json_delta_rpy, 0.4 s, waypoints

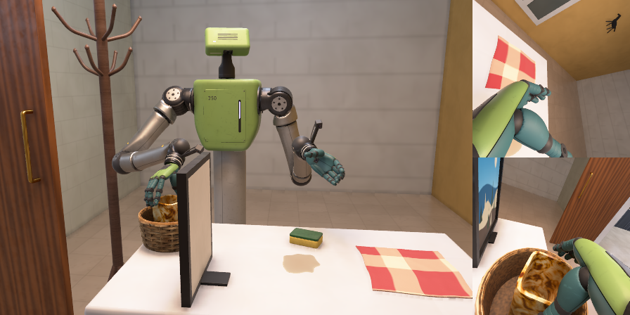R 524 -113 933, 33 17 -93, 89 -40 24, 96, tips 15 -24 117, 21 111 122, 4 109 124, -13 109 120, -28 102 103. L 486 379 1067, 98 -18 6, -19 -88 43, 96, tips 15 12 123, 21 -106 124, 4 -106 125, -13 -107 122, -28 -104 102. Camera 1623 281 1305, -97 -15 -19, -15 99 -1

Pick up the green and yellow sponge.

{"right": {"position": {"x": 12.0, "y": 0.1, "z": 78.7}, "rotation": {"roll": 0.0, "pitch": 0.0, "yaw": -0.3}, "thumb": {"thumb_x": -0.5, "thumb_y": 2.3, "thumb_z": 0.4}, "index": {"index_x": 0.0, "index_y": 3.6, "index_z": -3.2}, "middle": {"middle_x": 0.5, "middle_y": 6.1, "middle_z": -3.0}, "ring": {"ring_x": 0.5, "ring_y": 6.8, "ring_z": -3.4}, "little": {"little_x": 0.4, "little_y": 7.3, "little_z": -5.0}}, "left": {"position": {"x": 0.0, "y": 0.1, "z": -0.1}}}
